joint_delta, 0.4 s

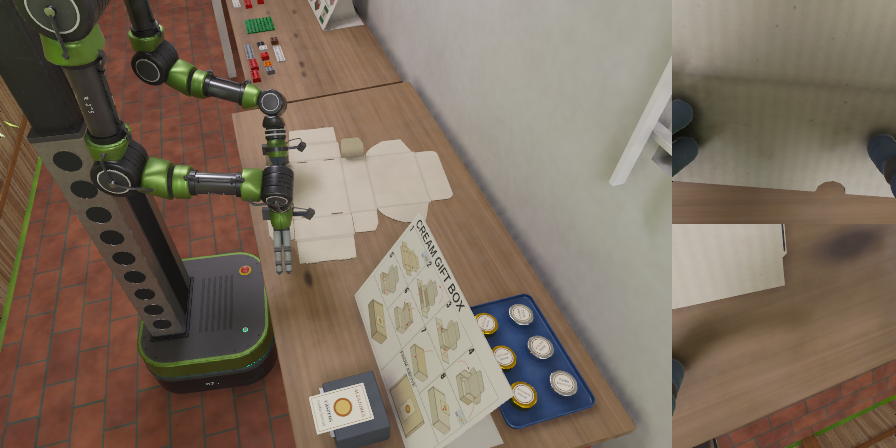R joints 7 -13 97 21 -90 85, 350 -258 39, -7 -31 -95, -1 -95 32, 126, tips 0 -70 148, 12 74 147, -12 74 147. L joints -20 -10 89 41 -71 99, 353 49 19, -4 0 -100, -1 -100 0, 100, tips 0 59 146, 12 -60 146, -12 -58 146. Torso joints 757. Base. Camera 427 -1092 1052, 5 67 -74, 99 -12 -4

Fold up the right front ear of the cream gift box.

R561507499563453447499t500489496i500500500m500500500 L503505481505503492499t500502499i500508502m500500501 T499 B500500500
